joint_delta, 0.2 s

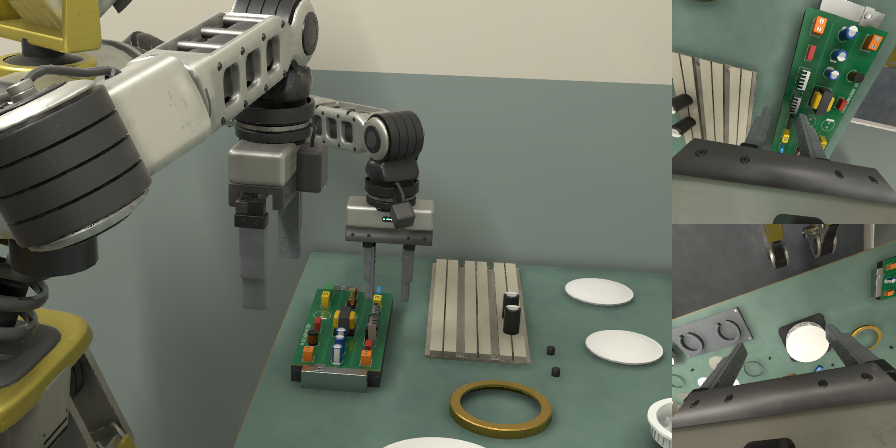R joints 112 45 -86 126 -66 96 -97, 312 -137 1070, 0 0 -100, 0 100 0, 110. L joints 41 66 -47 121 73 -96 142, 356 292 877, 0 0 -100, -100 -8 0, 35. Torso joints 399. Base. Camera 527 -961 1411, -18 93 -33, 98 20 2

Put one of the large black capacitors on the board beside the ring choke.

L538460502377490487408499 B500500500
